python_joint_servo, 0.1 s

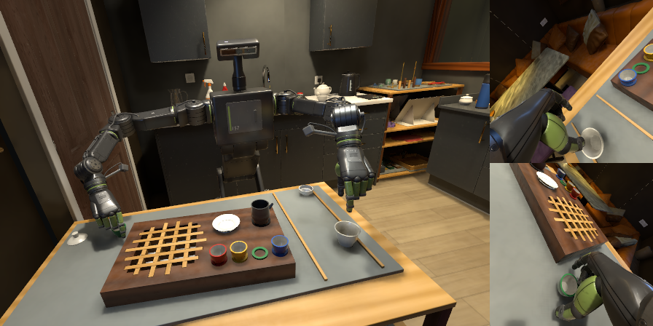R joints 76 86 -92 79 122 -48 -53, 443 -526 45, 0 0 -100, 86 50 0, 55, tips 15 -1 124, 15 95 125, 6 44 74, -10 40 66, -22 39 60. L joints 89 22 -77 54 72 -65 17, 696 143 179, -1 0 -100, -96 26 1, 38, tips 15 -10 124, 15 -83 126, 6 -43 74, -10 -40 66, -21 -39 60. Torso joints 354. Base. Camera 1191 -202 536, -91 15 -39, 20 98 -7
right.servo_j([1.334, 1.498, -1.612, 1.371, 2.135, -0.832, -0.927])
right.gripper.move(0.055)
right.move_thumb(0.015, -0.001, 0.124)
right.move_index(0.015, 0.095, 0.125)
right.move_middle(0.006, 0.044, 0.074)
right.move_ring(-0.010, 0.040, 0.066)
right.move_little(-0.022, 0.039, 0.060)
left.servo_j([1.555, 0.382, -1.347, 0.938, 1.250, -1.127, 0.302])
left.gripper.move(0.038)
left.move_thumb(0.015, -0.010, 0.124)
left.move_index(0.015, -0.083, 0.126)
left.move_middle(0.006, -0.043, 0.074)
left.move_ring(-0.010, -0.040, 0.066)
left.move_little(-0.021, -0.039, 0.060)
torso.move(0.354)
base.move(0.000, 0.000, 0.000)

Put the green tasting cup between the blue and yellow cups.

right.servo_j([1.330, 1.499, -1.614, 1.373, 2.138, -0.826, -0.929])
right.gripper.move(0.049)
right.move_thumb(0.015, 0.005, 0.124)
right.move_index(0.015, 0.090, 0.125)
right.move_middle(0.006, 0.043, 0.074)
right.move_little(-0.021, 0.039, 0.060)
left.servo_j([1.555, 0.383, -1.347, 0.940, 1.250, -1.127, 0.303])
left.gripper.move(0.039)
left.move_index(0.015, -0.084, 0.126)
left.move_middle(0.006, -0.044, 0.074)
left.move_little(-0.021, -0.039, 0.059)
